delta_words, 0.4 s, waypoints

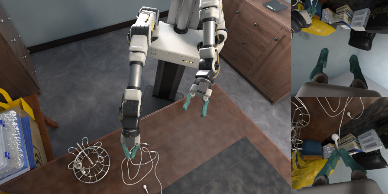R -15 718 215, 0 77 -64, 100 0 0, 0. L 217 561 336, -35 31 -88, 93 0 -37, 54. Camera 948, 5 82 57, 100 -6 0

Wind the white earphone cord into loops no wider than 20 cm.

R right 1 up 1 away 4 cw 1 L left 1 up 1 away 1
